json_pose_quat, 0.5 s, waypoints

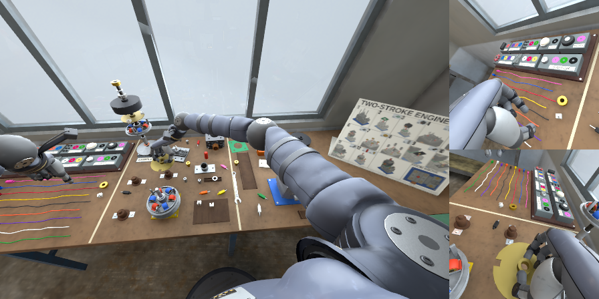R 628 44 883, -27 19 -94, 57 82 1, 9, tips 18 29 107, 18 63 108, 6 43 65, -10 41 58, -21 41 53. L 601 331 973, 0 0 -100, -84 -54 0, 10, tips 15 -29 124, 16 -64 125, 6 -43 74, -10 -40 66, -21 -39 59. Base. Head -24 45. Camera 125 -33 1393, 65 -29 -71, -41 -91 0
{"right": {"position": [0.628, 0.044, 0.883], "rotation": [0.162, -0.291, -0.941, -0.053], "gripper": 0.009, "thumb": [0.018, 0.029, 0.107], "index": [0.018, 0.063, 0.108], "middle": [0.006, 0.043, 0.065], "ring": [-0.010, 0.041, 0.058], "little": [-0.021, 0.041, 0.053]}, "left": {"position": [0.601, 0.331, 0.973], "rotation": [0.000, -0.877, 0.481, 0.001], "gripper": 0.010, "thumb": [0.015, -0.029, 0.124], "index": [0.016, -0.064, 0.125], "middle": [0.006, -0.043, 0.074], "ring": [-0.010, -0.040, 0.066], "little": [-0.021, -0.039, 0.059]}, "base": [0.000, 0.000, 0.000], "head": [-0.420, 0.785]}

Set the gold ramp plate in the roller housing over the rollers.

{"right": {"position": [0.545, 0.062, 0.945], "rotation": [0.164, -0.291, -0.941, -0.053], "gripper": 0.000, "thumb": [0.020, 0.050, 0.095], "index": [0.023, 0.042, 0.095], "middle": [0.006, 0.044, 0.064], "ring": [-0.010, 0.042, 0.056], "little": [-0.021, 0.042, 0.051]}, "left": {"gripper": 0.009, "thumb": [0.016, -0.029, 0.124], "index": [0.015, -0.064, 0.125]}}
